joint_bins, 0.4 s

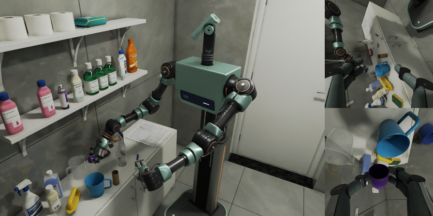R joints 2 27 88 24 -46 -84, 591 -411 219, 70 -5 -71, 9 100 3, 34, tips 0 -26 145, 12 25 146, -12 26 146. L joints 46 -9 44 -134 106 79, 547 -22 326, -37 -72 -59, 24 54 -81, 69, tips 0 44 145, 12 -42 147, -12 -42 147. Torso joints 880. Camera 1095 618 1135, -65 -59 -47, -67 74 0

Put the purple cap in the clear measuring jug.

156 134 71 106 147 162 40 128 128 128 128 128 128 128 128 128 128 128 128 128 128 128 141 128 128 128 128 128 128 128 128 128 128
